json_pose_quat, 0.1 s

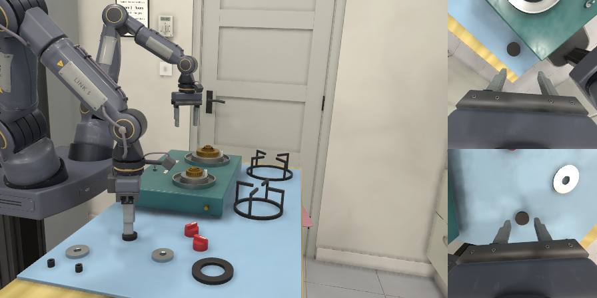R 422 -301 906, -1 0 -100, 37 -93 0, 50. L 356 328 1029, 0 0 -100, -74 -67 0, 67. Base. Camera 763 -989 1274, -18 95 -24, 98 20 5
{"right": {"position": [0.422, -0.301, 0.906], "rotation": [0.002, 0.982, 0.191, -0.004], "gripper": 0.050}, "left": {"position": [0.356, 0.328, 1.029], "rotation": [0.001, -0.913, 0.407, 0.001], "gripper": 0.067}, "base": [0.000, 0.000, 0.000]}

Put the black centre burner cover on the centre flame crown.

{"right": {"position": [0.422, -0.301, 0.900]}, "left": {"rotation": [0.000, -0.913, 0.407, 0.001]}}
